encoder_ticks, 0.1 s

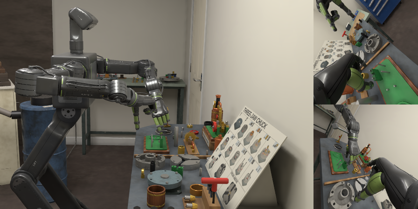R joints 79 107 -85 121 140 -39 -60, 364 -337 205, 27 31 -91, 61 68 41, 72, tips 15 -12 123, 15 105 124, 6 44 75, -10 40 66, -21 39 60. L joints 88 10 -100 96 71 -43 0, 431 -141 100, 27 0 -96, 0 100 0, 35, tips 15 -12 125, 15 -81 126, 6 -43 74, -10 -40 64, -21 -39 59. Torso joints 449. Base. Camera 359 -1664 546, 3 98 -21, 100 -3 3
2950,3261,1081,3426,3641,1606,1362,72,15,-12,123,15,105,124,6,44,75,-10,40,66,-21,39,60,3051,2157,911,3145,2850,1564,2053,35,15,-12,125,15,-81,126,6,-43,74,-10,-40,64,-21,-39,59,449,0,0,2048

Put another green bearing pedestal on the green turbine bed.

2950,3261,1081,3426,3641,1606,1362,71,15,-12,123,16,106,124,7,44,75,-10,40,67,-21,39,60,3051,2157,911,3144,2850,1564,2053,34,15,-13,125,15,-81,126,6,-43,74,-10,-40,66,-21,-39,60,449,0,0,2048
